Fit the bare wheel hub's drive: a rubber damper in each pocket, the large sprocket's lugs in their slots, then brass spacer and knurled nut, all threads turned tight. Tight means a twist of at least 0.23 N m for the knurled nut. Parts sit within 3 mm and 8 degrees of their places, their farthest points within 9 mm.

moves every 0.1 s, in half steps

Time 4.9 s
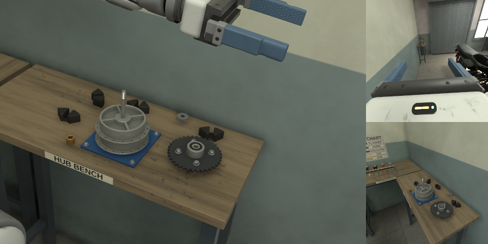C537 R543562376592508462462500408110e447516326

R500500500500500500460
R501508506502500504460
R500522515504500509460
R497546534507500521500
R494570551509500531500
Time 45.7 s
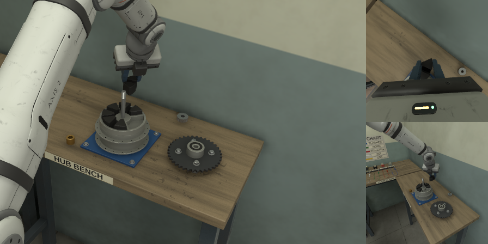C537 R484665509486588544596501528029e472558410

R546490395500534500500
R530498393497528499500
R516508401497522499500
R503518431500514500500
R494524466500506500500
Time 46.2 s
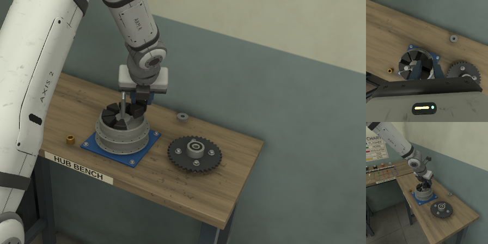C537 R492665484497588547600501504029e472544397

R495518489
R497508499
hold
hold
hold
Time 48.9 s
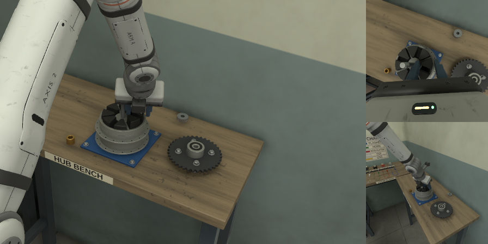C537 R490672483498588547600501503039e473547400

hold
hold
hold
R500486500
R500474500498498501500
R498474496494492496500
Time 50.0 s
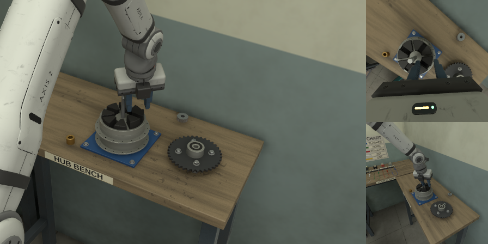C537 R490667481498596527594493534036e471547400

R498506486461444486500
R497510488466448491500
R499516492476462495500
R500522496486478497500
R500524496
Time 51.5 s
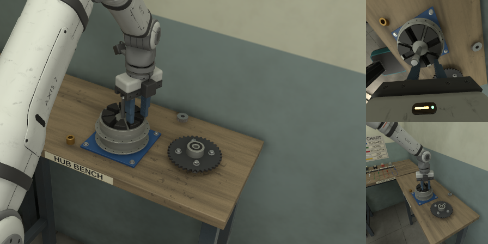C537 R490672478499600499572501569036e471555408

R561468484500498500500
R596480475500496500500
R615494469500494500500
R617502468500494500500
R610514472500494500500
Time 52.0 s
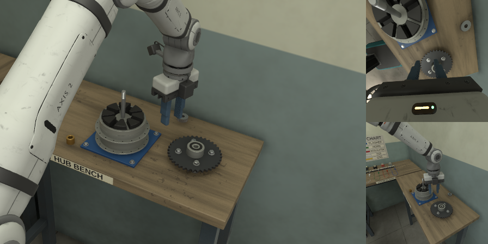C537 R514668472499600499569501572036e483555403

R596526475
R562536482500498500500
R525532493
R504520500
hold
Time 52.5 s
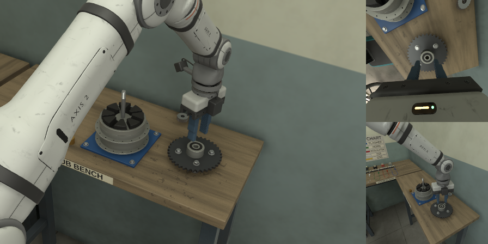C537 R528675468499600500568501573036e491561404

hold
R499498498
R499502498500498500522
R500514500
R500528500
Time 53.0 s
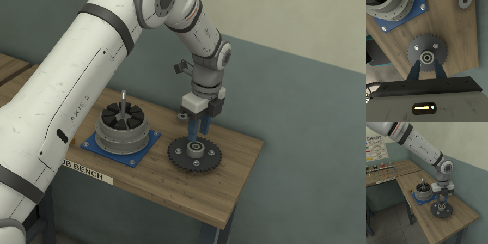C537 R528677468499600500567501574039e492562404

R500534500
R500532500
R500528500
R500522500
R500520500
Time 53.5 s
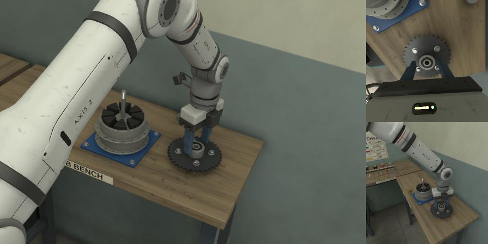C537 R528685468499600499567501574058e493566406

R500518500
R500516500
R498512501
hold
R500502500
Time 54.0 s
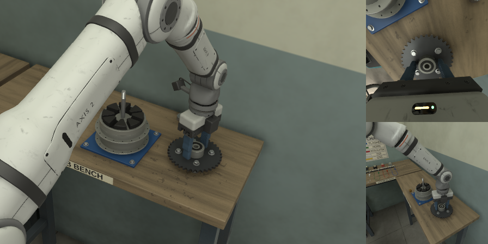C537 R528688468499600499567501574058e493568407

hold
hold
R499500498500500500460
R499500498500500500460
R500498500500500500460
R500498500500500500460
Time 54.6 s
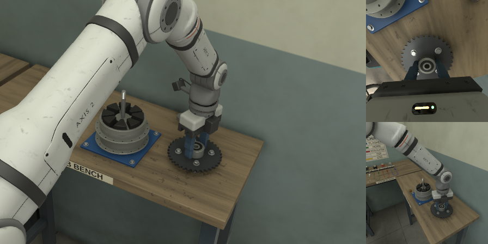C537 R528688468499600500567501574043e493568407

R500500500500500500460
R500500500500500500490
R500500500500500500490
R500500500500500500490
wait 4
R499484498
R497466499500502500500
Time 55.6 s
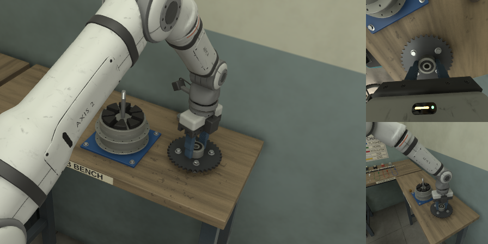C537 R528688468499600499567501574043e493568407

R496430502502506499500
R492398501502510499500
R485384505500514500500
R475390507500516500500
R459398511499518498500
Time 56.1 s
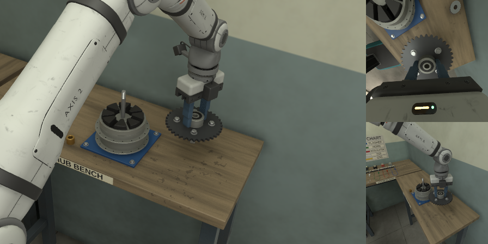C537 R525665469499600500574501567043e488555401

R445406515500522500500
R430420520500522500500
R418436523500522500500
R408448525500522500500
R405454526500522500500
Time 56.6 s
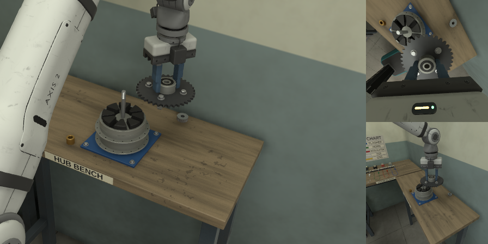C537 R503646475499600499587501549043e476546398

R403460527500520500500
R404470529500518500500
R413498525501514502500
R428528520501512502500
R459538511
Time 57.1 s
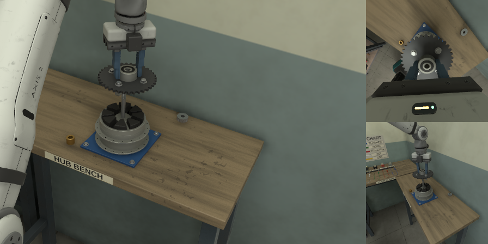C537 R481647482499600499593502536043e465545400

R484530503500502500500
R499514498
hold
hold
hold
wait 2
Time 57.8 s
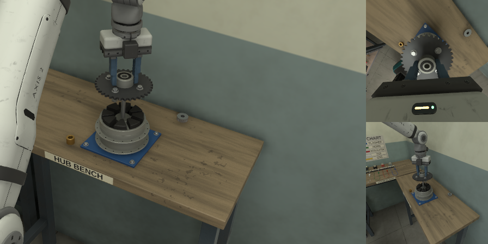C537 R481650482499600499593501536043e464547402

R499492498
hold
hold
R499492498
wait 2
R499500498
R499506498502500499500
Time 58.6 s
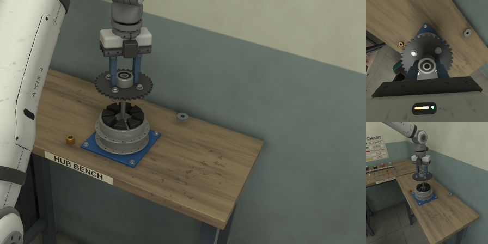C537 R481650482499600499593501536043e464547402

R499514498
R499516498
R499518498
R499518498
R499518498
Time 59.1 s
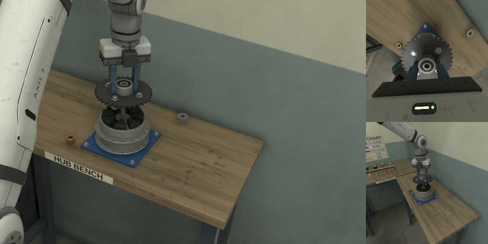C537 R481656482499600500593501536043e465549404

R499518498
R499518498
R499518498
R499518498
R499518498
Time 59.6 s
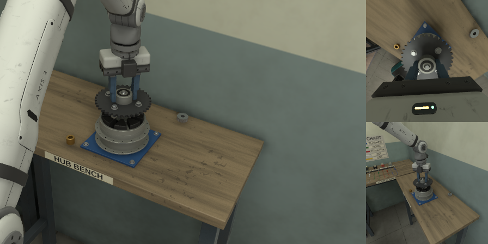C537 R481662482499600500593501536043e465552406

R499516498
R499514498
R499514498
R501516497
R501520497
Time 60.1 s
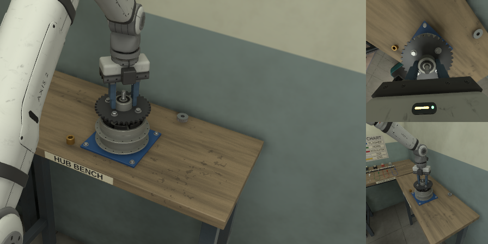C537 R480667482499600500593501536043e465554408

R501528497
R501536497
R500540496
R498540496
R500540496
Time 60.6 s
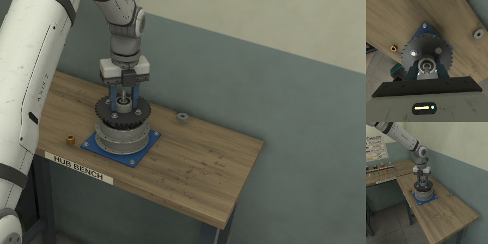C537 R481669482499600501593501536043e466555409

hold
hold
R500542496
R500544496
hold
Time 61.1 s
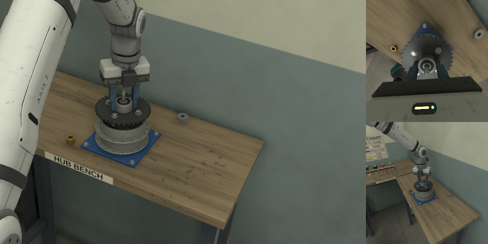C537 R481669482499600501593501535043e466555409

R500548496
R500550496
R500550496495500498500
R500550496
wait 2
R500526496497500497511
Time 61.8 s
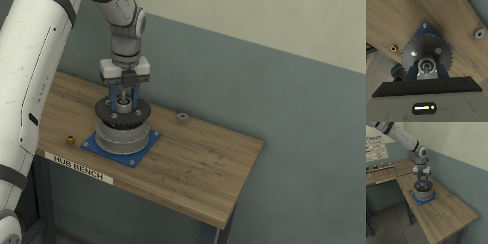C537 R481669482498600500594501535043e466556409

R500504496
R500498496
R498496496
hold
hold
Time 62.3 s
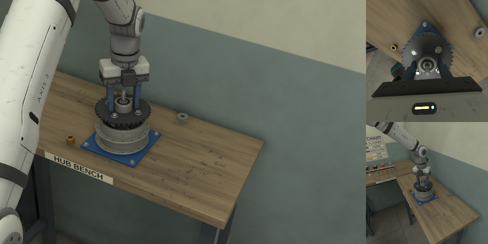C537 R481669482500600499594501535054e465555409

hold
hold
hold
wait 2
R500502500
hold
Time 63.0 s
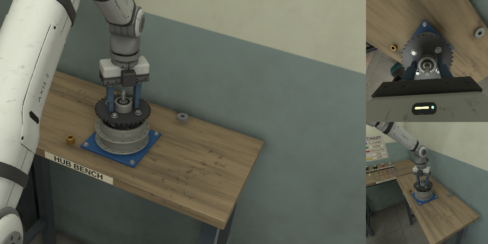C537 R481669482500600499594501535054e465555409

hold
hold
R502500495
R503500492
R503502492
R501504493
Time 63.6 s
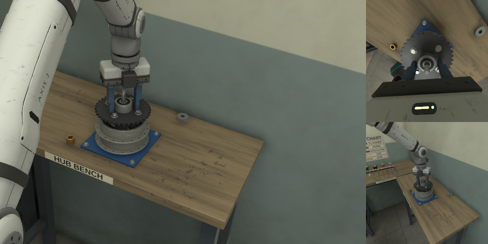C537 R481669481500600499594501535054e466554408

R501510497
R501518497
R501524497
R501532497
R501540497
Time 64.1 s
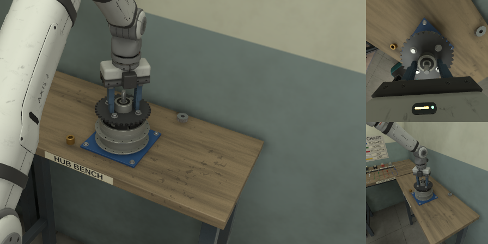C537 R481669480499600499594501535054e466554409

R501546497
R501548497
R501550497
R501552497
hold
R501554497
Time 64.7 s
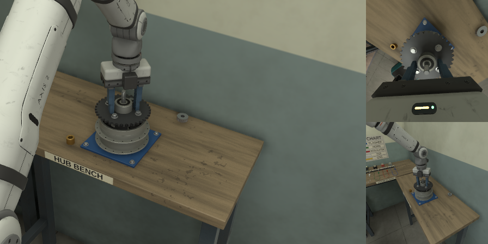C537 R481670480498600499594502535054e466555409

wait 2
R501546497
R501538497501500497500
R501528497
R501518497
R501504497
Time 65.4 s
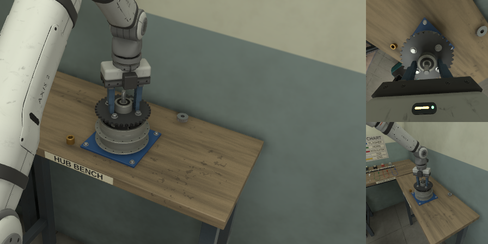C537 R481669480498600499594502535054e466555408

R501490497
R502476499
R498466501501498497500
R490464507501494497500
R477462517502486495500
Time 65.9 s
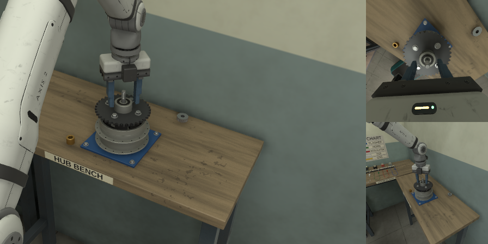C537 R480663481500600499593501537054e465551406

R452468530502468490500
R429480538502452484500
R421490530498442481500
R425496513497436479500
R432500490496436480500
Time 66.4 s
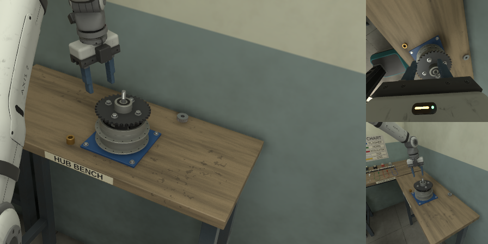C537 R464658487513599502568489573054e453550407

R437506475495436478500
R446520467492436477500
R457536462490436476500
R470554465486438478500
R477568473484440479500
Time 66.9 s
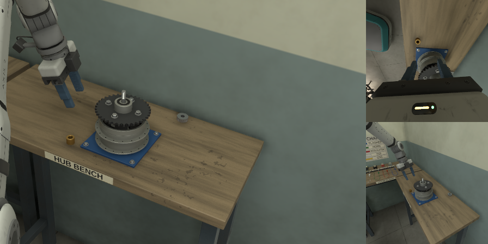C537 R451665479531595508513488599054e441548405

R487582480484446479500
R493586488487452480500
R498572495489468485500
R499550498494484492500
R500526500
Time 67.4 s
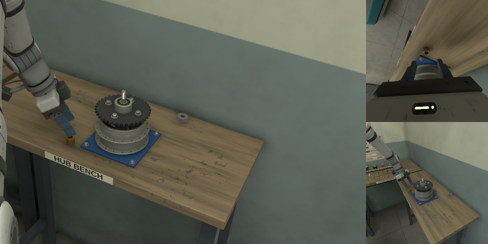C537 R449684476542590510476500597054e435559412

hold
hold
hold
hold
R500516500500500500483
R500532500
